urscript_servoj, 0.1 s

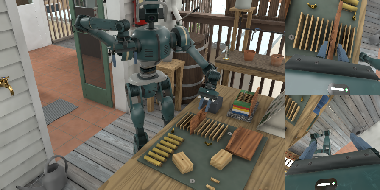R joints -10 128 33 112 -49 92 -143, 351 -300 400, 0 0 -100, 0 -100 0, 110. L joints 40 27 -35 92 -122 78 -22, 549 109 110, 30 -49 -82, -85 -53 1, 32. Torso joints 439. Base. Camera 1640 -691 920, -82 31 -47, 37 93 -3
servoj([-0.1773, 2.2322, 0.5683, 1.9482, -0.8473, 1.5977, -2.5004]) # right
rq_move(0) # right
servoj([0.6935, 0.4748, -0.6095, 1.6118, -2.1263, 1.3652, -0.3892]) # left
rq_move(181) # left
set_torso([0.439])
set_base([0.000, 0.000, 0.0000])

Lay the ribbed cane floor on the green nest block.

servoj([0.6809, 0.4741, -0.6146, 1.6020, -2.1315, 1.3453, -0.3996]) # left
